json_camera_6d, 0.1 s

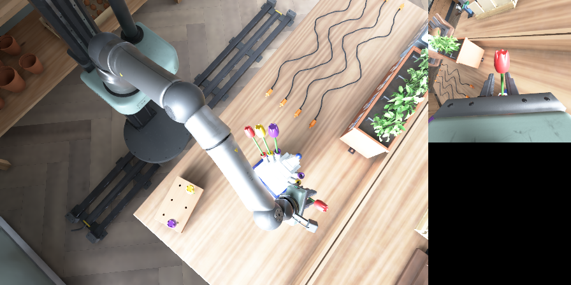R 307 174 860, 74 -8 67, -15 95 27, 24. Base. Camera 1038, -1 -27 -96
{"arm": {"position": [0.307, 0.174, 0.860], "rotation": [0.655, 0.300, -0.693, -0.147, 0.951, 0.273], "gripper": 0.024}, "base": [0.000, 0.000, 0.000]}

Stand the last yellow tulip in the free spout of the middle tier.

{"arm": {"position": [0.306, 0.174, 0.859], "rotation": [0.655, 0.301, -0.693, -0.147, 0.951, 0.274], "gripper": 0.024}, "base": [0.000, 0.000, 0.000]}
